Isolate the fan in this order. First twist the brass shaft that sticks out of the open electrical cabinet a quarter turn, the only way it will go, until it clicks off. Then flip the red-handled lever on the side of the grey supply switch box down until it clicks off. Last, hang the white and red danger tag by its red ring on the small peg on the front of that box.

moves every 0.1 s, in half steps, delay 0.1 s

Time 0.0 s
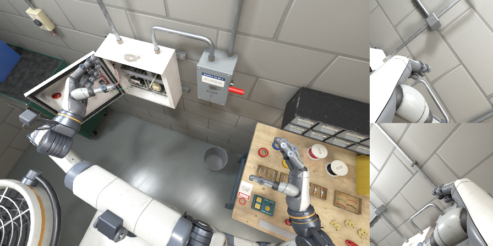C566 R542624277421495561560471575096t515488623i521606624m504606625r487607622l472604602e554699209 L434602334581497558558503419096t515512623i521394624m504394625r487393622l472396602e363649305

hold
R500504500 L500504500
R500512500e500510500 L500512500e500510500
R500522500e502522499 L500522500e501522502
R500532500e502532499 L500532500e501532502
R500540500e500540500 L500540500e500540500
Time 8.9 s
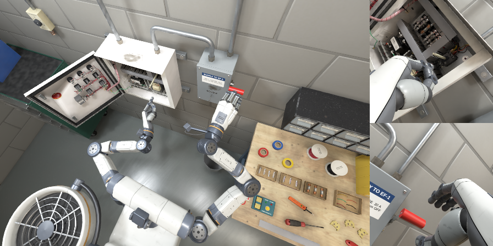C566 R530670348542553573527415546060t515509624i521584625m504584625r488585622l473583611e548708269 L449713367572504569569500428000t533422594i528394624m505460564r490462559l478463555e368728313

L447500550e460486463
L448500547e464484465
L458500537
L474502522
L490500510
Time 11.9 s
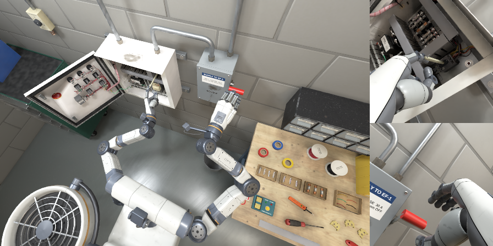C566 R529670348542553573526415546060t515509624i521584625m504584625r488585622l473583611e548708269 L451712386570504571572498430000t533422594i528378614m505460564r490462559l478463555e378736318

L541490484i503524511
L545490484i503527513
L550488483i503530513
L550488483i503533515
L550490483i503536516
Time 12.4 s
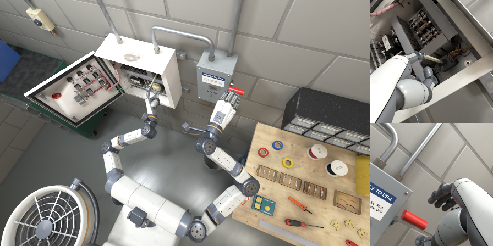C566 R529670348543553573526415546060t515509624i521584625m504584625r488585622l473583611e548708269 L453712386568504573573497432000t533422594i528370610m505460564r490462559l478463555e380737319

Li502540516
R512502496 Li502543517
hold
Li503543517
L551490484i503544516
L554492485i503545516
L555492484
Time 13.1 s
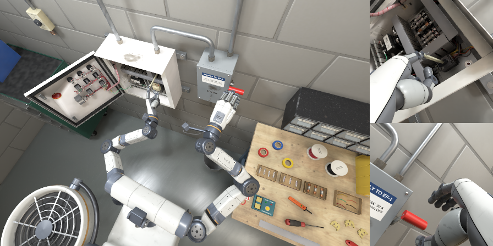C566 R528670348543553573526415546060t515509624i521584625m504584625r488585622l473583611e548708269 L453712386567503574574496433000t533422594i529371610m505460564r490462559l478463555e381737320

L558494484i502545516
Li502546516
L557492482i502547516
hold
hold
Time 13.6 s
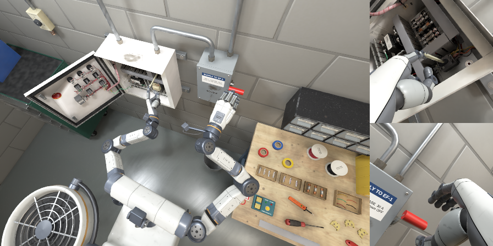C566 R528670348543553573526415546060t515509624i521584625m504584625r488585622l473583611e548708269 L453712386567503574574496433000t533422594i531371609m505460564r490462559l478463555e382738320

L556488481505516506500i500548516
L556488481504516502500
L557486480503516500500i500549516e519512506
L557486480503516500500e522514506
L557488480503516500500e522512506
L556488478504516502500e521512504
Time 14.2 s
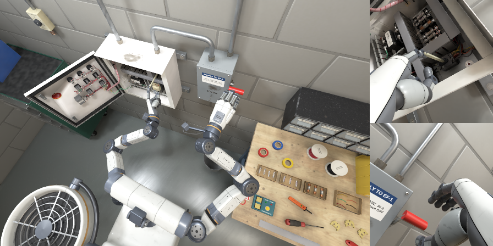C566 R528670348543553573526415546060t515509624i521584625m504584625r488585622l473583611e548708269 L454711386567501574574490433000t533422594i533370608m505460564r490462559l478463555e385740320

hold
L525490494504504505500i498517505
L497500502i498489500
Li500481498
Li497485498
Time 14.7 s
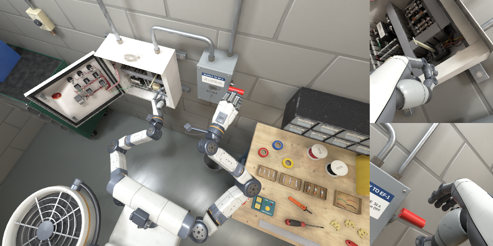C566 R529670348542553573526415546060t515509624i521584625m504584625r488585622l473583611e548708269 L460710383571500570570491429000t533422595i531406625m505460564r490462559l478463555e387741321

Li498489497
L502500499i498494497
L502500499i500496498
hold
hold
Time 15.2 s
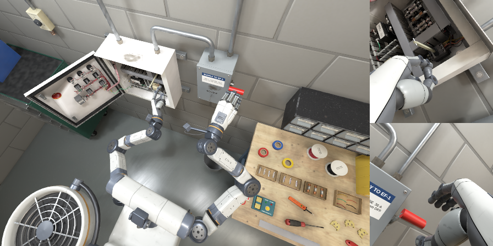C566 R530670348542553573527415546060t515509624i521584625m504584625r488585622l473583611e548708269 L461710383572500570569492428000t533422595i529391621m505460564r490462559l478463555e388741321

hold
hold
R507506512 L496498488e500508497
R515514526 L490500473e496520491
R524526545 L481502454
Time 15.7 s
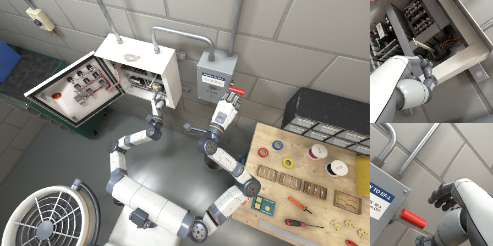C566 R531671349542553573527415546060t515509624i521584625m504584625r488585622l473583611e548709270 L461710381572500570569492429000t533422595i529390621m505460564r490462559l478463555e387743320

R530534557 L472502443498500501500
R533538560 L459506446491500504500
R531538554 L447512460482500506500
R524538542502500499500 L434518472474500509500
R514536525504500499500 L428522481471500512500e430462467
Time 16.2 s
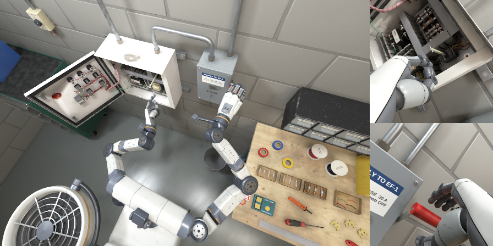C566 R539680364542554573526416547060t515509624i521584625m504584625r488585622l473583611e547715272 L450712368572509569570488429000t533422595i529390621m505460564r490462559l478463555e376742315

R504538502506500498500 L427522482470500513500
R496540485508500497500e519528478 L427522482467500512500
R492544479508502494500l499504498 L428522484467500512500
R492548476510502493500r500495500l499504498 L431522484470500513500
R492556476511502494500r500491500l499503499 L445518486477500510500
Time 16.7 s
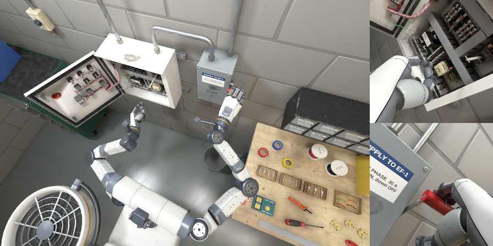C566 R539689363544546577523411540063t515509624i521589625m504587626r488592622l473584611e551723267 L430719364569537563572477435000t533422595i529390621m505460564r490462559l478463555e358729302

R494560479511502494500i500494500r500489500 L467510490484500505500
R498562487512502493500m500496499r500488499 L485506496
R498560491512502493500i500494500m500496499r500488499l500504498 L494502499
R499560496512500493500i500495501r500489499 L498500501498500501500
R502558499514500495500i500496501m500501500r500490500e499532486
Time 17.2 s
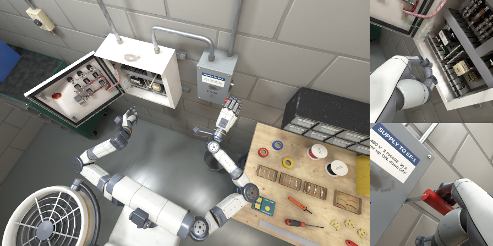C566 R538702359547535581517406531060t515509624i521585625m504584625r487588621l473583611e552733263 L423722362567545559573473437000t533422595i529390621m505460564r490462559l478463555e353724296

R504560505512502493500r500490500
R504558509512502493500
R502546506512500493500i500502500r500502500
R497534500509500496500r500506500
R488512481506500498500r500507500
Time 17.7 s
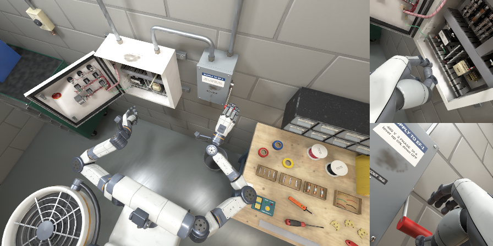C566 R538716361548523585511403520059t515509624i521582626m504584625r487578621l474583611e551742259 L424722362567546558573473437000t533422595i529390621m505460564r490462559l478463555e354724297

R478494461503500498500
R470482443
R463478438i500501500e511494484
R469480448
R477486462
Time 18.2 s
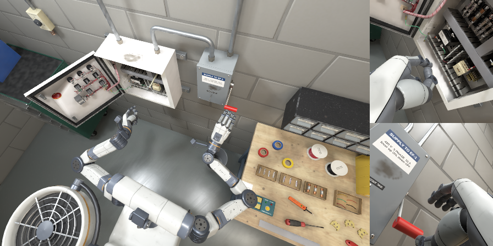C566 R531714348548519585509402517060t515509624i521584626m504584625r487585621l474584611e553743255 L424722362567546558573473437000t533422595i529390621m505460564r490462559l478463555e354724297

R489492478
hold
hold
hold
hold
hold
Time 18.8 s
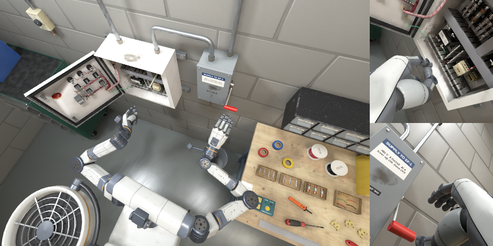C566 R529713344549519585509402517060t515509624i521584626m504584625r487585621l474584611e553743254 L424722362567546558573473437000t533422595i529390621m505460564r490462559l478463555e354724297

L496502501
hold
hold
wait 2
Rt500497500i499504500m500494499r500498500
Rt500490501i497511501m500475488r500481495l500492500
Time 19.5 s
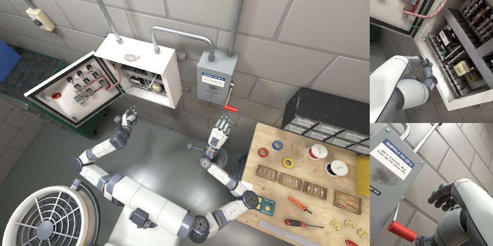C566 R529713344549519585509402517060t515509624i521585626m504583625r487585621l474584611e553743254 L423722362567546558573473437000t533422595i529390621m505460564r490462559l478463555e353723296

Rt500484500i495517499m501464469r501462478l504469491
Rt500483498i495515497m502470456r502462458l506455468
Rt500489498i497509497m502486466r504478458l504469453
Rr502493474l502490463
Rm500499494r500499491l500501485
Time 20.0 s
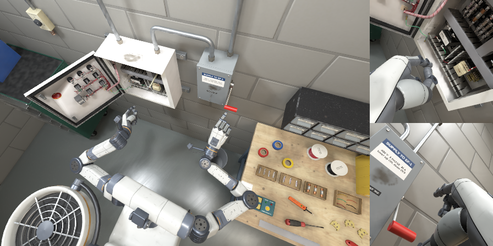C566 R529713344549519585509402517071t515488623i515605624m506544577r490540573l479537566e553743254 L423722362567546558573473437000t533422595i529390621m505460564r490462559l478463555e353723296

Rr500500494l501500495
Rr500500495l500501497
Rr500501497l500501497
Rr500500498e493514500
Re483538498
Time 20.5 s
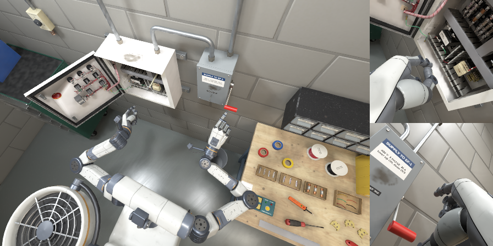C566 R529712344549519585509402517071t515488623i515606623m506543574r490540567l479539560e553744254 L423722362567546558573473437000t533422595i529390621m505460564r490462559l478463555e353723296

Re475552496
R500502500e469554496
Re465554496
R500502500e462552496
R500502500e458550497
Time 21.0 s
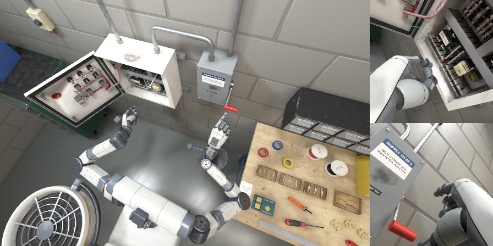C566 R528713344549519585509402517071t515488623i515606623m506543574r490540566l479539560e545758253 L423722362567546558573473437000t533422595i529390621m505460564r490462559l478463555e353724296

R500502500500500500500e453550498
R500502500t500508501i500485502e458542497
R499504498497496500500t500511501i500482497e481522492
R498506497496490498500t500513500i500485494
R496508495496480498500t500510497i501487483
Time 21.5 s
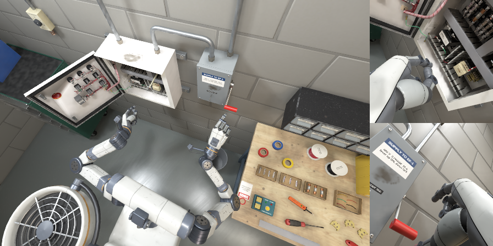C566 R528713344546520586508402519051t515499624i515587621m506543574r490540566l479539560e538766251 L423722362567546558573473437000t533422595i529390621m505460564r490462559l478463555e353723296

R494512495495472496500t500511490i500494491
R491516492492468496500t501512484i500497493
R488516491492464496500t501510491i500499499
R490516493491464494500t500508503i502490495m500500498r500500498l500500498
R491518492489464496500t499499501i500499498m500501500r499500500l501500500
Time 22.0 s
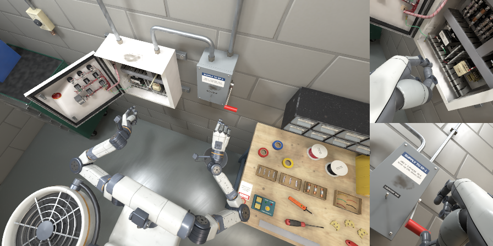C566 R525718343520526595497404527028t516516613i516576609m506543574r490540565l479539559e549760239 L423722362567546558573473437000t533422595i529390621m505460564r490462559l478463555e353723296

R493520488488464494500t499500498i499500500l500500501
R494522482490464493500t500499493i499504500m500500501r500500501l500500501
R495528476488464491500
R494530469488464487500t500500496
R495532466486466485500
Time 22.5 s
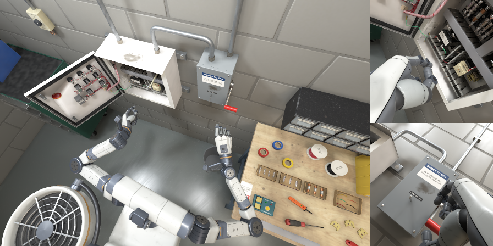C566 R522725338494536593481408534029t516516608i516578607m506544574r490540566l479539560e556751227 L423722362567546558573473437000t533422595i529390621m505460564r490462559l478463555e353723296

R497534462486468485500t500500499
R498538461486468485500
R502540459484468485500
R505544454481470482500
R512548446482472479500
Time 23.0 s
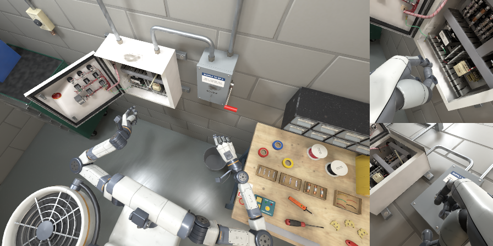C566 R521736327474551582457418538029t516516607i516578607m506544574r490540566l479539560e561738216 L423722362567546558573473437000t533422595i529390621m505460564r490462559l478463555e353723296

R517552442482476476500
R520554440481476474500
R522554439479478476500
R525556436478480477500
R532558433478482477500
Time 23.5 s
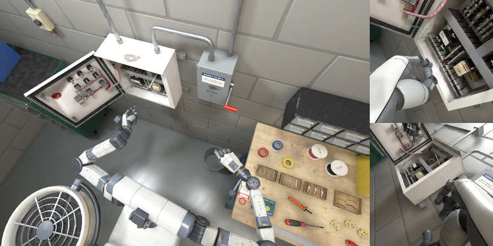C566 R527753308472573563431439539029t516516607i516578607m506544574r490540566l479539560e561719206 L423722362567546558573473437000t533422595i529390621m505460564r490462559l478463555e353723296

R537558430476484475500
R542558429474486475500
R543558428474488475500
R545556426473488478500
R545552424472488479500
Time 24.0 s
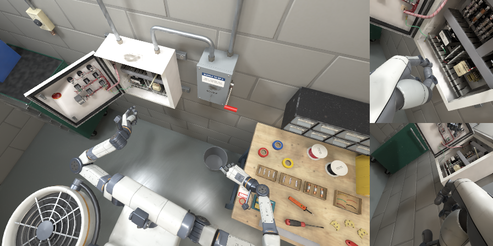C566 R539769288483590541415466541029t516516607i516578607m506544574r490540566l479539560e559705203 L423722362567546558573473437000t533422595i529390621m505460564r490462559l478463555e353723296

R548550421470490483500
R551546422470490483500
R551544422469492486500
R550540423470492487500
R546536431472494489500
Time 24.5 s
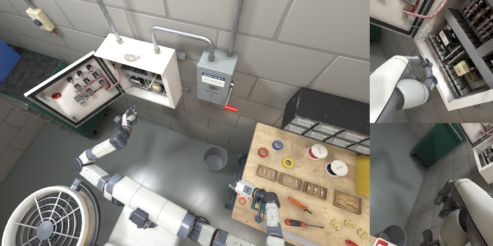C566 R553782265494599514409489539029t516516607i516578607m506544574r490540566l479539560e557699204 L423722362567546558573473437000t533422595i529390621m505460564r490462559l478463555e353723296

R540532440476494491500
R527522460484496492500
R515512476491498494500
hold
hold
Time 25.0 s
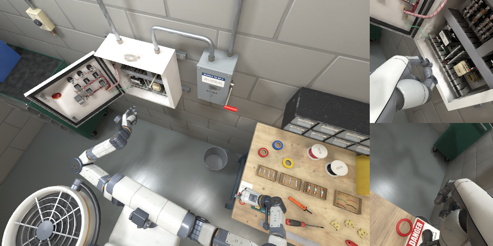C566 R560787255500600500407500537029t516516607i516578607m506544574r490540566l479539560e558698206 L423722362567546558573473437000t533422595i529390621m505460564r490462559l478463555e353723296

R500500500
hold
R498502501
R496512501
R493526500
R487542500
R482554499
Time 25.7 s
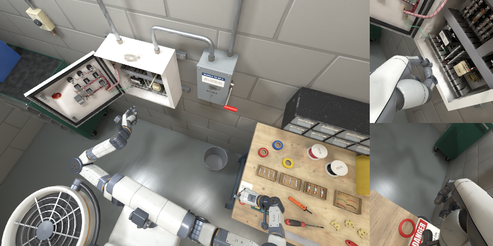C566 R559791255500600500407500537029t516516607i516578607m506544574r490540566l479539560e558700206 L423722362567546558573473437000t533422595i529390621m505460564r490462559l478463555e353723296

R479560498
R482558499
R486550498
R490544497
R496532498
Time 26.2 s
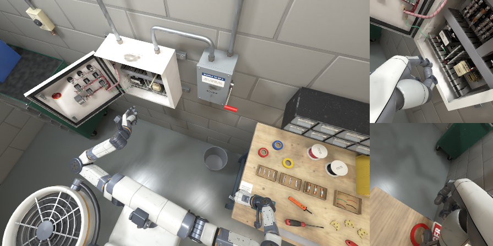C566 R554806255500600500407500537029t516516607i516578607m506544574r490540566l479539560e561710206 L423722362567546558573473437000t533422595i529390621m505460564r490462559l478463555e353723296

R500524500
R500516500
R500510500498498501500
hold
R500502500500500500500
